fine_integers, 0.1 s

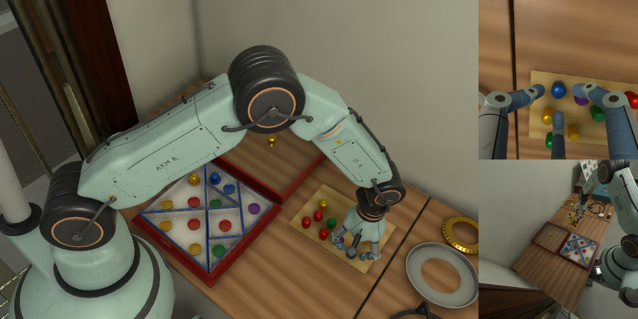R 398 -370 58, 0 0 -100, 37 93 0, 44, tips 0 -30 147, 26 15 147, -26 15 146. Base. Camera -145 -466 920, 50 43 -75, 64 -77 -1
39837,-36975,5795,-5849,-30859,-38,4405,0,-2980,14655,2615,1480,14670,-2608,1531,14617,0,0,0

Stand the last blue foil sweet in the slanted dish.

39914,-36962,5466,-5855,-30877,-3,4241,0,-2734,14654,2363,1377,14669,-2460,1437,14614,-10,-6,0
